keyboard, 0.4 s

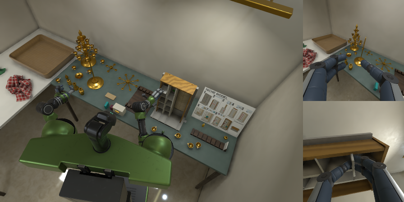R 145 1127 849, 68 -13 72, -9 -99 -9, 0, tips 0 -11 145, 12 7 146, -12 7 146. L -514 1055 797, -12 35 93, 99 0 13, 34, tips 0 26 145, 12 -25 147, -12 -25 146. Base. Camera 2276, 5 83 56, 100 -6 0

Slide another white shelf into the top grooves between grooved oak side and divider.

R> a2 s4 z9 thumb 0 -4 1 index 0 6 1 middle 0 6 1 L> x1
